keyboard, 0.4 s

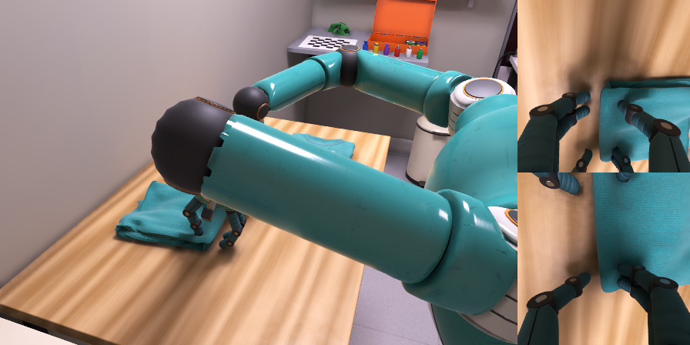R -54 546 807, -20 98 -1, -96 -19 21, 37, tips 0 -28 145, 12 27 147, -12 27 147. L -80 544 687, -14 98 13, -96 -17 23, 38, tips 0 28 146, 12 -27 147, -12 -27 147. Base. Camera 572, 1 50 86, 100 -2 0

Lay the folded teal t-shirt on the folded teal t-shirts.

R> f5 L> f4
